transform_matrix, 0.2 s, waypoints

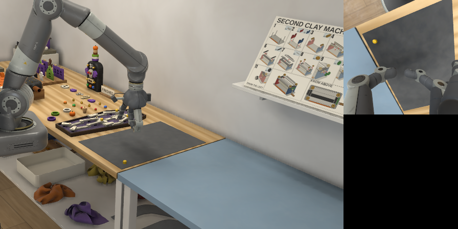R 499 -148 105, 0 0 -100, 19 98 0, 16, tips 0 -21 158, 30 124 157, 0 19 160, -30 125 157. Base. Camera -275 -1666 786, 50 80 -34, 86 -51 7
matrix: -0.982 0.189 0.001 0.499 0.189 0.982 -0.002 -0.148 -0.001 -0.002 -1.000 0.105; gripper: 0.016; thumb: 0.000 -0.021 0.158; index: 0.030 0.124 0.157; middle: 0.000 0.019 0.160; ring: -0.030 0.125 0.157
base: 0.000 0.000 0.000

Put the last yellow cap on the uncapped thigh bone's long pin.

matrix: -0.982 0.190 0.001 0.468 0.190 0.982 -0.002 -0.181 -0.001 -0.002 -1.000 0.093; gripper: 0.017; index: 0.030 0.125 0.157; middle: 0.000 0.019 0.161
